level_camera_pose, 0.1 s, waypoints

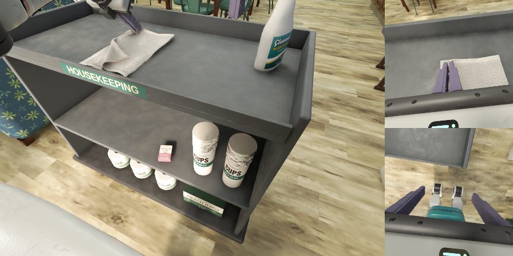R 111 52 202, 0 100 0, 90 0 -43, 128. L -210 244 757, 25 71 66, 93 0 -36, 4. Camera 1140, 0 72 69, 100 0 0
R528513300500600500590500457128 L447561439525571566593500464004

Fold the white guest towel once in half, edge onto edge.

L445560440526571566593500463034
